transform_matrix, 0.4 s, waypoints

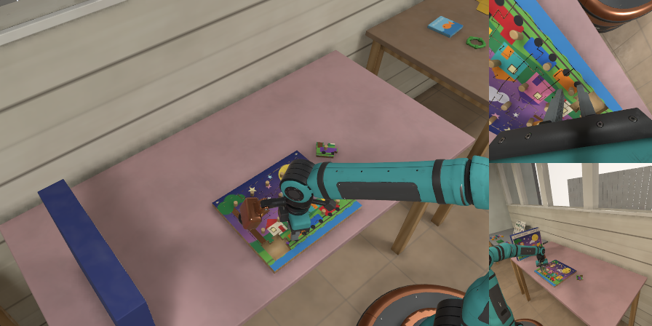R 481 285 36, 0 0 -100, -94 34 0, 26. Camera -29 746 1099, 56 -33 -76, -51 -86 0
matrix: -0.342 -0.940 0.000 0.481 -0.940 0.342 -0.003 0.285 0.003 -0.001 -1.000 0.036; gripper: 0.026

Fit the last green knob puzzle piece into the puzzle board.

matrix: -0.342 -0.940 0.001 0.530 -0.940 0.342 -0.002 0.233 0.001 -0.002 -1.000 0.071
